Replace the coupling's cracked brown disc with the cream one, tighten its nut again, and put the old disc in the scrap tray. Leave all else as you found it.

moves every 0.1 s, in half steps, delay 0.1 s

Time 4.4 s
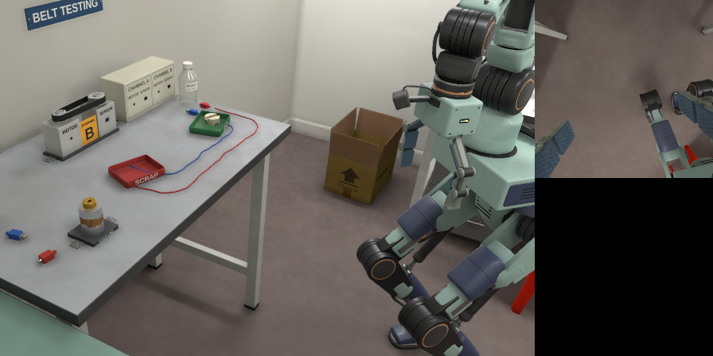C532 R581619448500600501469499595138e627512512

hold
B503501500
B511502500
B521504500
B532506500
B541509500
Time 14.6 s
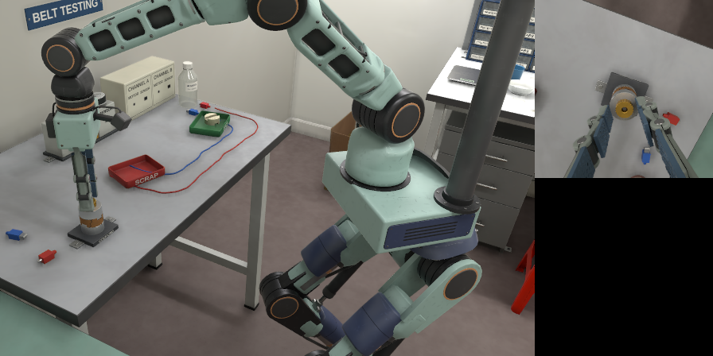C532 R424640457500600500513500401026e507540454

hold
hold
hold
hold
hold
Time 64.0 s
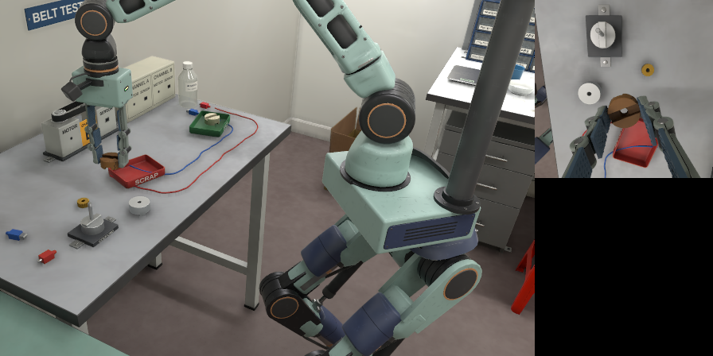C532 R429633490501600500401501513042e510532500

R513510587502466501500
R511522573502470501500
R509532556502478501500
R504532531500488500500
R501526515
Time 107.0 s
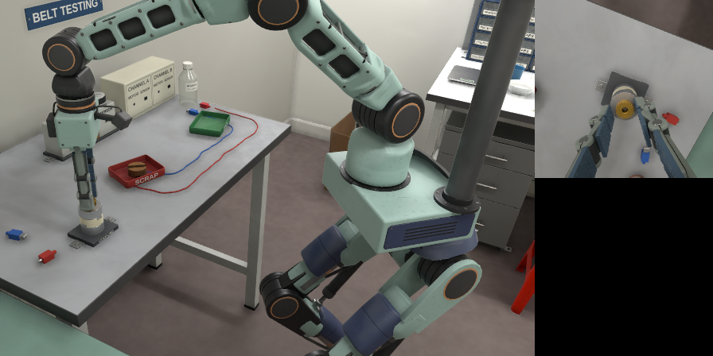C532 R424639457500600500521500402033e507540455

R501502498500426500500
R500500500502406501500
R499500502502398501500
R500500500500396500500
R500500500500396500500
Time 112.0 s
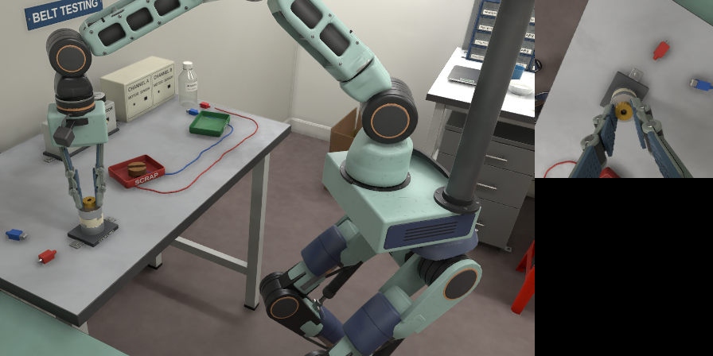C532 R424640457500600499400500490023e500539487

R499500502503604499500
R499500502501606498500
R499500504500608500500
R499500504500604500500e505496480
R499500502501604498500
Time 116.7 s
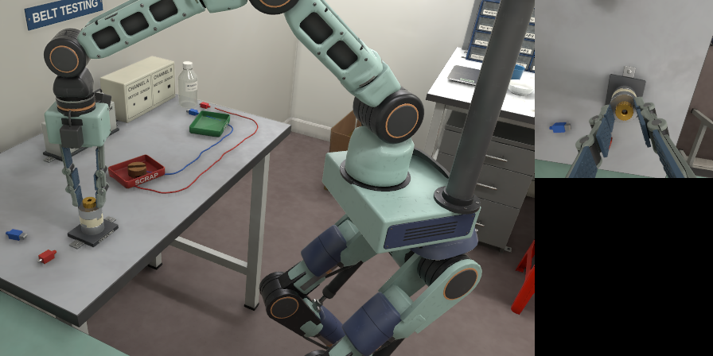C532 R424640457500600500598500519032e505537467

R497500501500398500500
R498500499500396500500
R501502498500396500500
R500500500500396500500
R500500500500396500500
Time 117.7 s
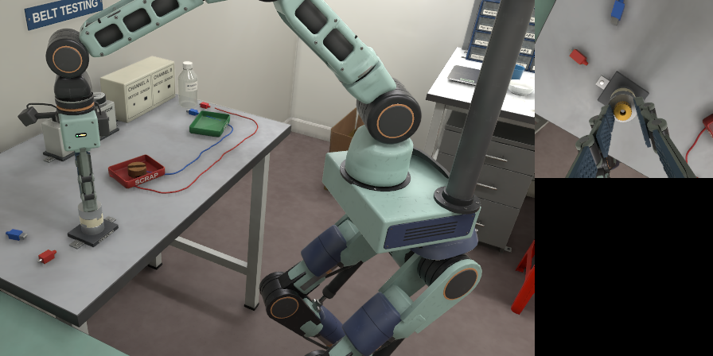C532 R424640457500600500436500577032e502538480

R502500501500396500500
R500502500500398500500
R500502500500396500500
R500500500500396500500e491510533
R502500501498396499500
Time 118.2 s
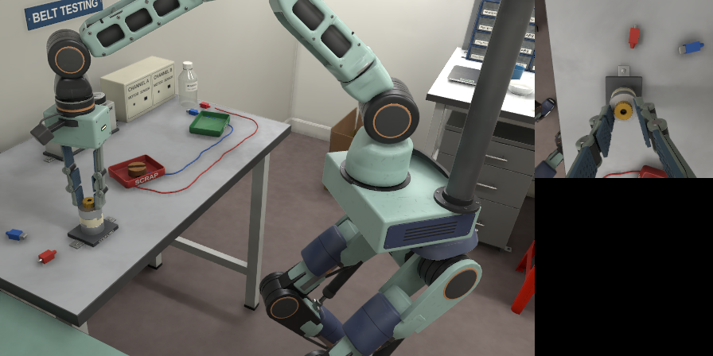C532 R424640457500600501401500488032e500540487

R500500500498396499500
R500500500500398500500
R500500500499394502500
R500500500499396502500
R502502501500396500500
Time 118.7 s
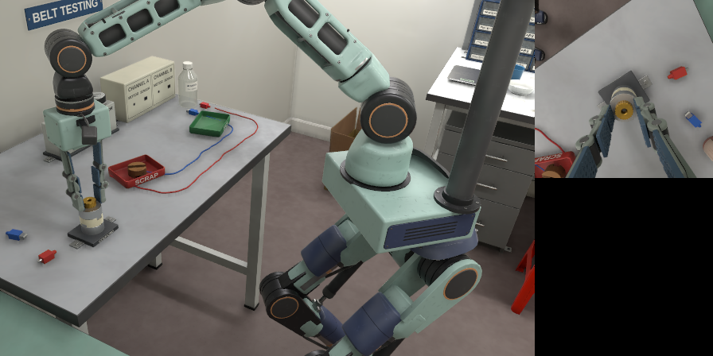C532 R424640457500600500455500411032e498542494

R502502501500398500500
R500500500498410499500
R500500500500428500486
R500500500500458500500
hold
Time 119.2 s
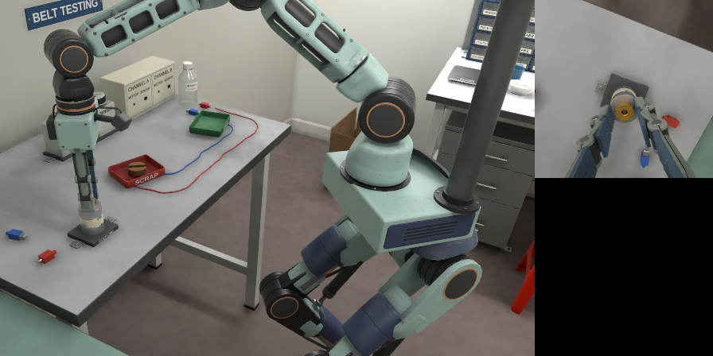C532 R424640457500600500527500404024e496545499

R499500502500498500500
hold
R499500502500500500494
hold
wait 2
R499500502500528500500
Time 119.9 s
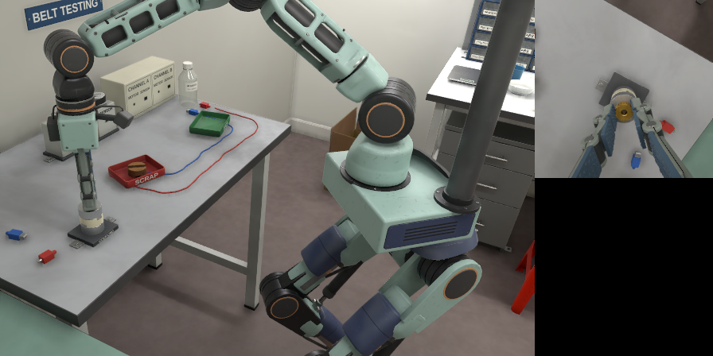C532 R424640457500600500528500404023e496546499

R499500502500556500500
R499500502500580500500
R499500502500596500500
R499500502501604498500
R499500502503608499500
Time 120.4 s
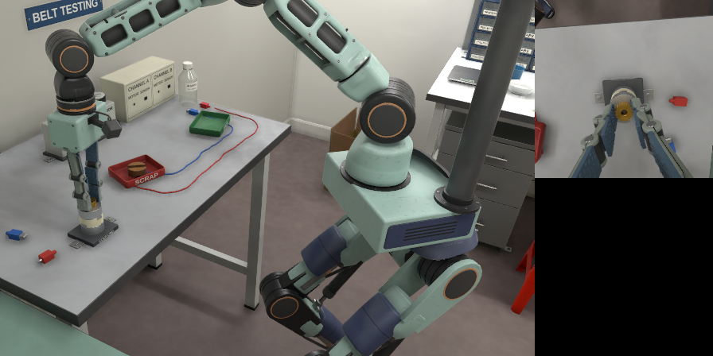C532 R424640457500600499446500416023e498542494

R499500502503608499500
R499500502502606501500e505492479
R499500504502606501500
R499500502501606498500
R499500502501604498500
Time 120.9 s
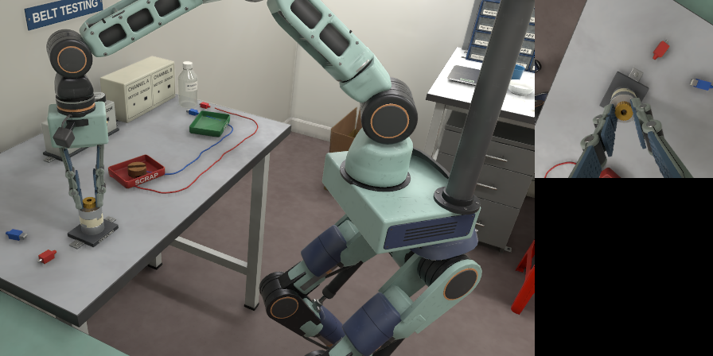C532 R424640457500600499400500500023e500540488

R499500502503606499500
R499500502503604499500
R499500502501602498500
R499500504500604500500
R499500502502604501500
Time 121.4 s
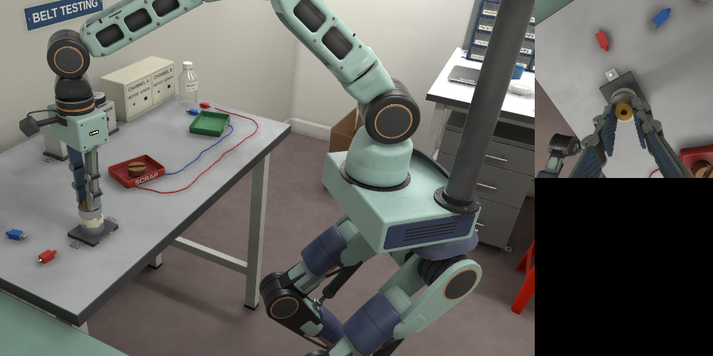C532 R424640457500600499446500584023e502538480

R499500502503604499500
R499500504501604498500
R499500504500604500500
R499500504502606501500
R499498502502604501500
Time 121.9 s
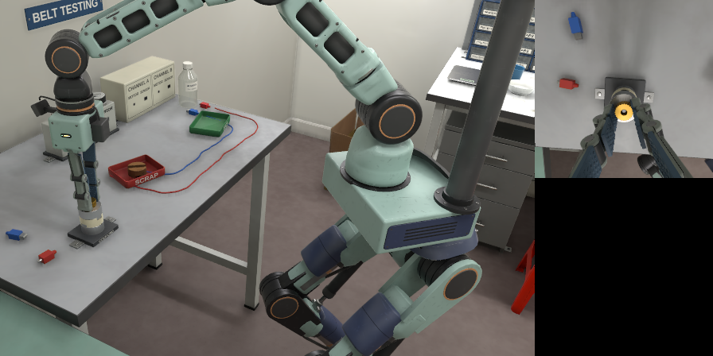C532 R424640457500600499541500591023e503537473

R499498502502604501500
R499498502500604500500
R499498502500604500500
R499498502502604501500
R499498502502606501500
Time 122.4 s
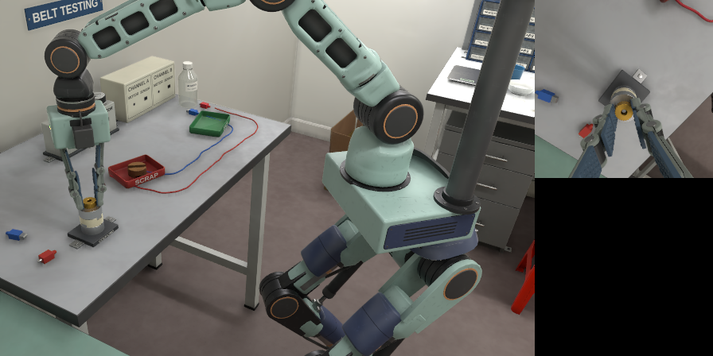C532 R424640457500600500599500516023e505537466

R499498502500602500500e503502480
R499498502500604500500
R499498502500604500500
R499498502503606499500
R499498502503604499500
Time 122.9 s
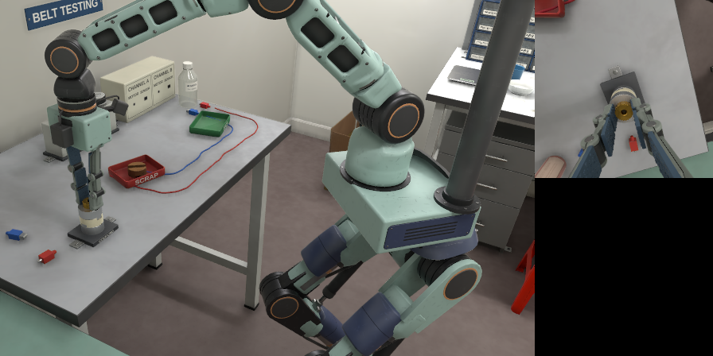C532 R424641457500600500574500433023e506539459

R499498502500600500500
R499498502499586502500
R499498502502566501500
R499498502502538501500
hold
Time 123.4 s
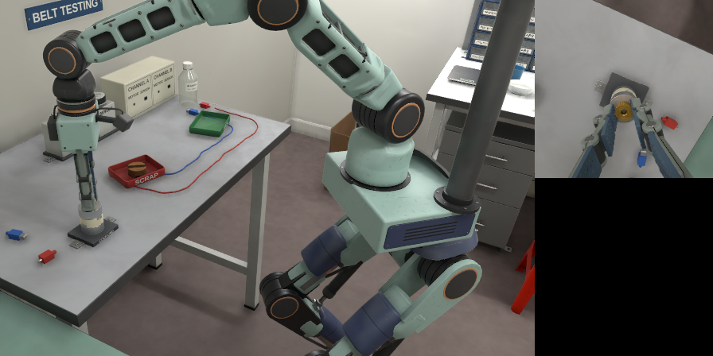C532 R425641456500600500514500401023e507540454

R499498502500502500500
hold
hold
R499498502500498500510
R499498502500492500509
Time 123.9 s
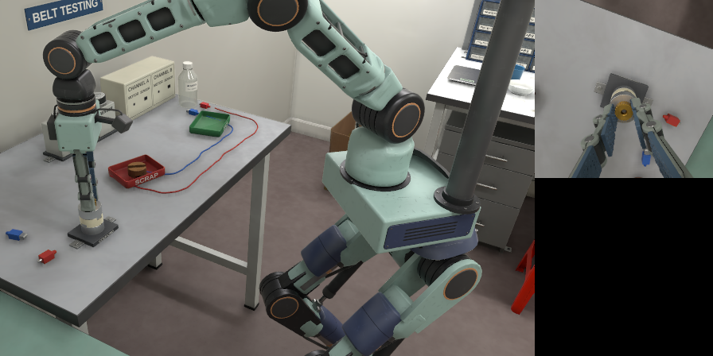C532 R424640457500600500513500401026e507540454

R500500500500474500500
R501500498500454500500
R500500500500428500500
R499500502500406500500
R500500500500398500500
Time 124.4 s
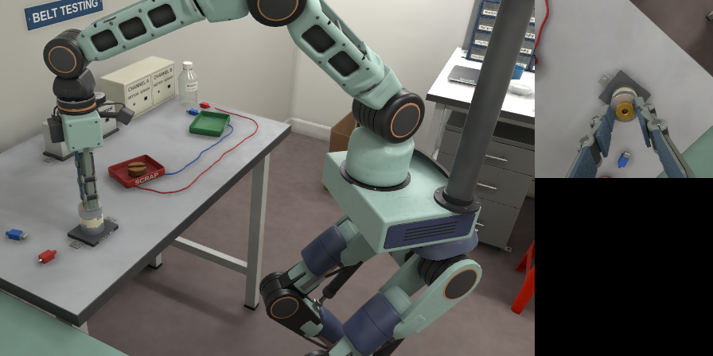C532 R424640457500600500562500421032e506539458

R500500500500396500500
R500502500500396500500
R500502500500396500500
R500500500500396500500
R500500500500398500500
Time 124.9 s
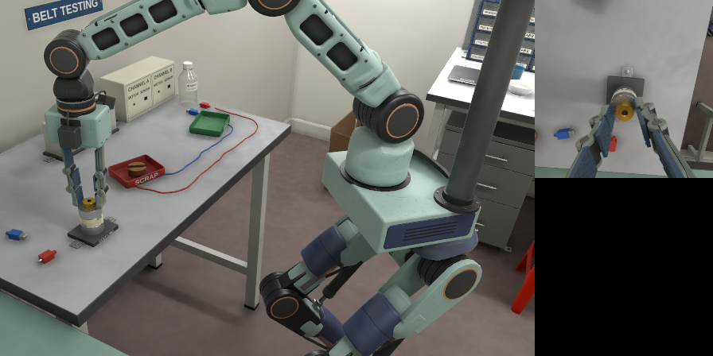C532 R424640457500600500598500518032e505538465

R498500499500398500500
R498500499500396500500
R500500500500396500500
R500500500500396500500
R501500498500396500500
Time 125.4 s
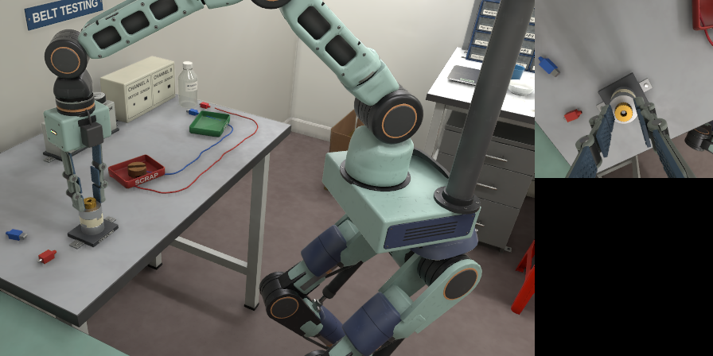C532 R424640457500600500548500588032e504537471

R501500498500396500500e493502533
R500500500500394500500
R499500502498396499500
R501500498498396499500
R501500498500398500500
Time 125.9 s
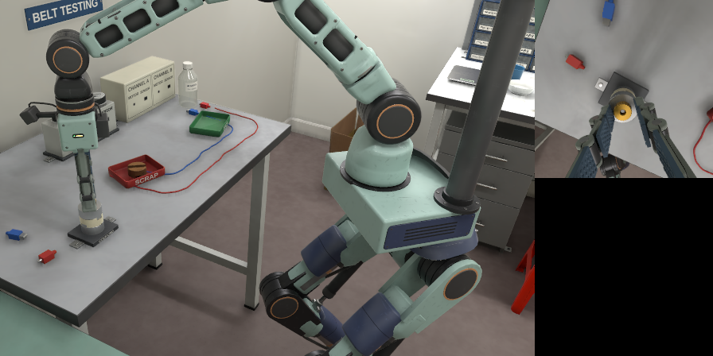C532 R424640457500600500452500588032e502538480

R501502498500398500500
R500502500500398500500
R502500501500410500500
R500500500500428500486
R500500500500458500500
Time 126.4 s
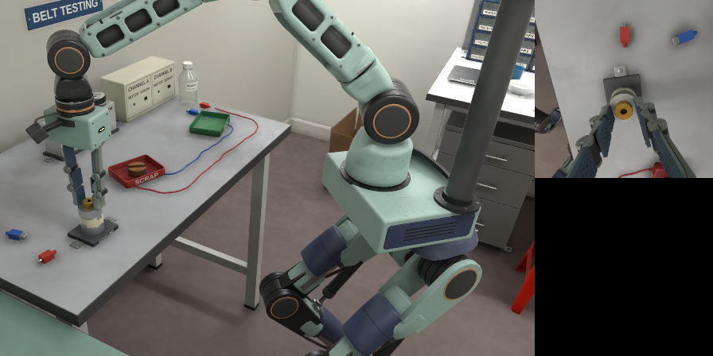C532 R424640457500600500402500521032e500539485

hold
R500500500499498502500
hold
R500498500500500500493
R500498500500500500504
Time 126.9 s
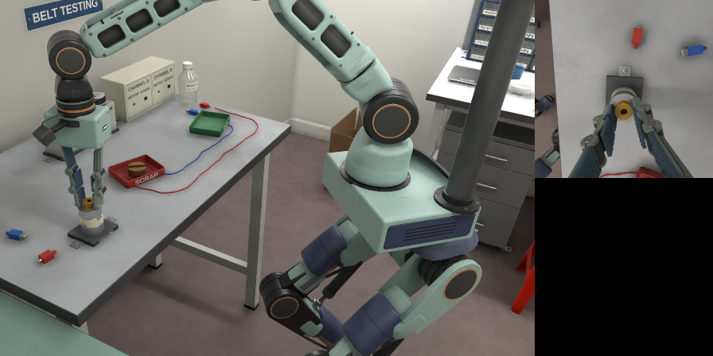C532 R424640457500600500401500514023e500539486

hold
hold
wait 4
R500496500500526500500
R500496500500552500500
R498496499500564500500
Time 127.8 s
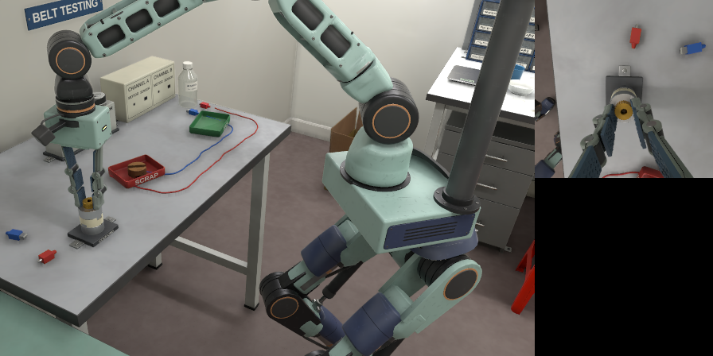C532 R424640457500600500405500533023e501539484

R498496499500568500500
R497496501500570500500
R497496501500570500500
R497496501500568500500
R497496501500570500500
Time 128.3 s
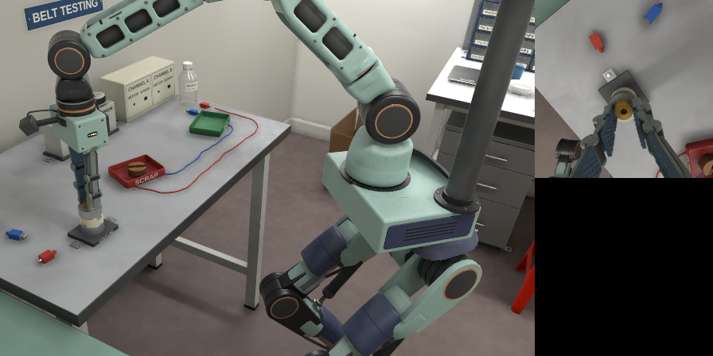C532 R424641457500600500440500580024e502538479

R497496501500570500500
R497496501500570500500
R499496504500570500500
R499496504500566500500
R500500500500488500500
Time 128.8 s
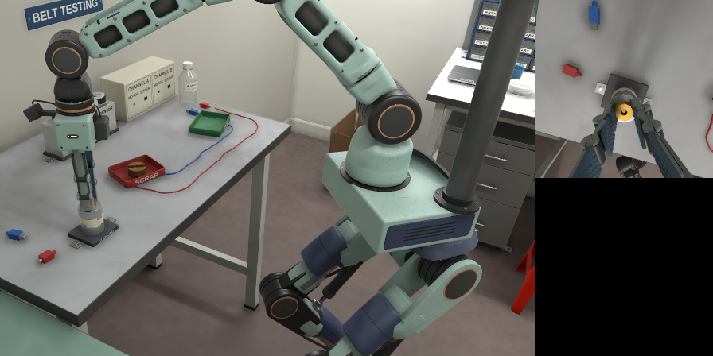C532 R424640457500600499500501600023e503537475

hold
hold
hold
hold
R502500501500498500490
R502500501502500501500
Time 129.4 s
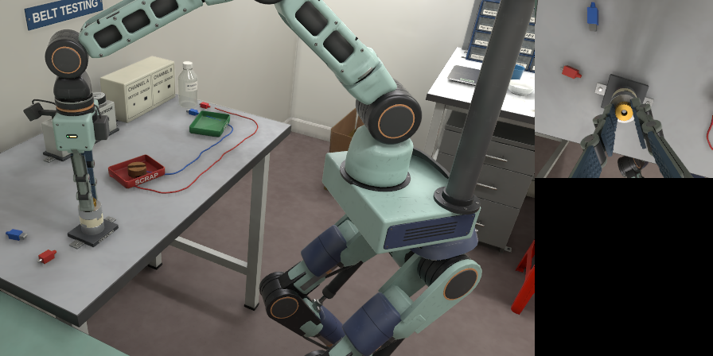C532 R424640457500600499490501599023e502538476

R502500501502510501500
R502500501500520500500
R502500501500526500500
R500500500500528500500
R500500500501518498500
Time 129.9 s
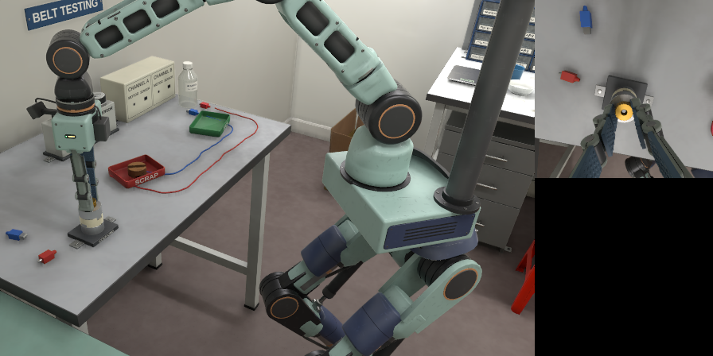C532 R424640457500600500505500600023e503537475

hold
R500500500500504500500
hold
R500500500500504500516
hold
hold
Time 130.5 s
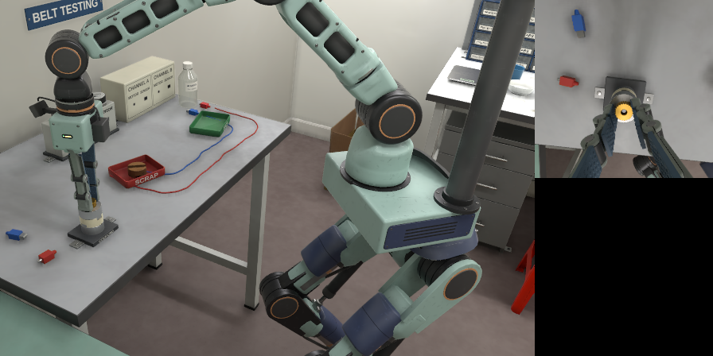C532 R424640457500600500508500600029e503538474

R500500500
R500498500
R500492500
R500482500
R500464500
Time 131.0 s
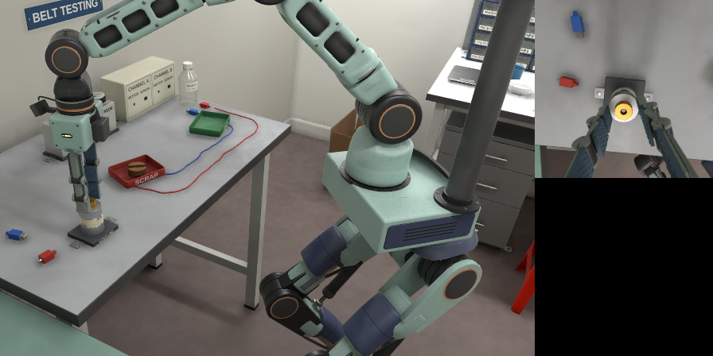C532 R424639457500600500509500600039e503537474

R500450500500500500540
R506438500500500500540
R514436503500500500540
R528432505
R542434508
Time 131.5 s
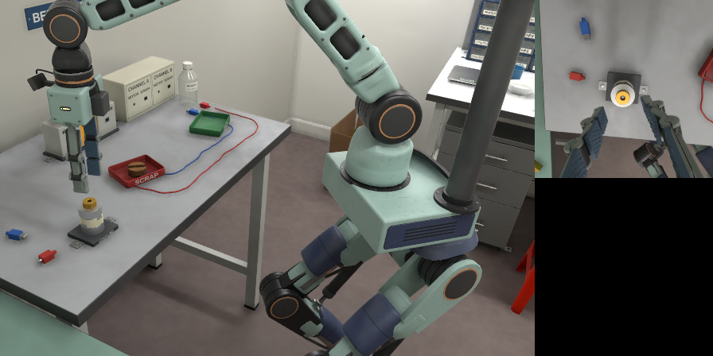C532 R426624457500600500509500600066e510530476

R544442508
R537452508
R526468505
R516482503
R506492500
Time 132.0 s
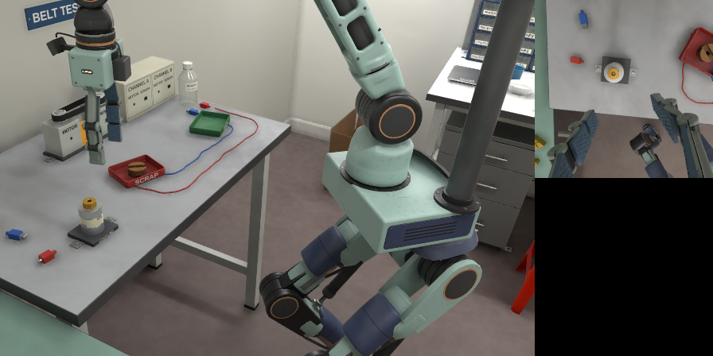C532 R436611459500600500509500600079e520523477

hold
hold
hold
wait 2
R499502502
hold
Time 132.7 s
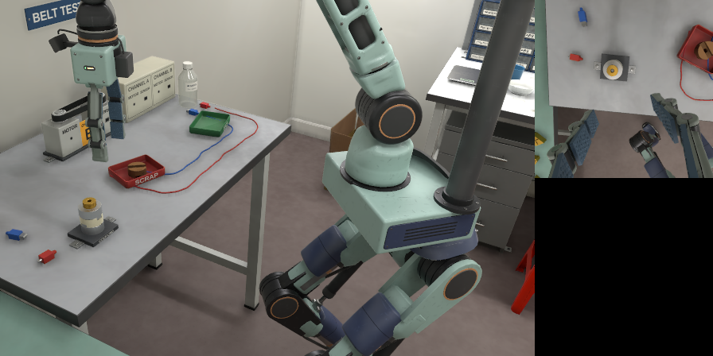C532 R436610459500600500509500600079e520523477

hold
hold
hold
hold
hold
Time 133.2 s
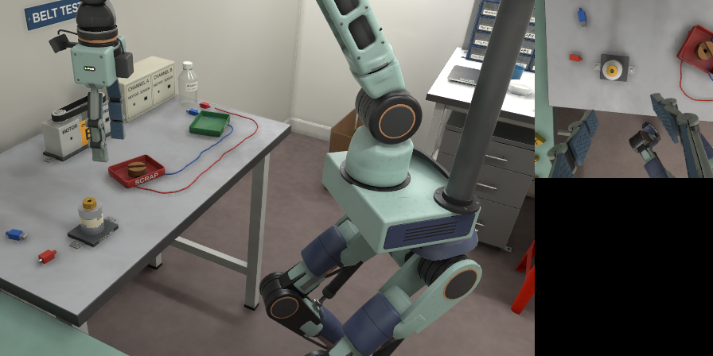C532 R436611459500600500509500600079e520523477

hold
hold
hold
hold
hold
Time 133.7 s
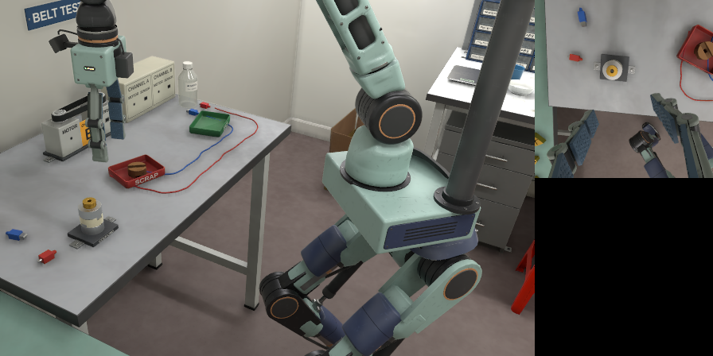C532 R436611459500600500509500600079e520523477

done
